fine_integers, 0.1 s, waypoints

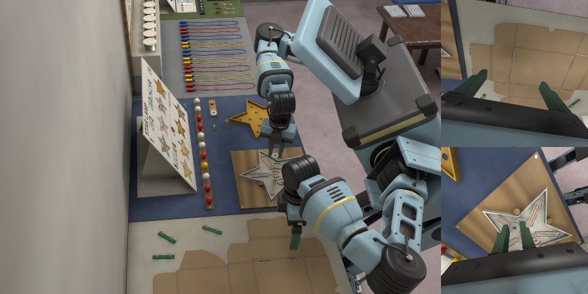R 361 -78 60, 1 2 -100, -95 32 0, 23. L 360 318 154, 0 0 -100, 0 100 0, 110. Base. Camera 569 1186 1222, -1 -74 -67, -100 0 1
36107,-7801,6046,-18252,25309,163,2263,36017,31805,15418,4,-31406,-9,11000,0,0,0

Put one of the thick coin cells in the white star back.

35312,-6398,4246,-18182,25549,65,1273,36032,31797,15495,8,-31415,5,11000,-11,-56,3
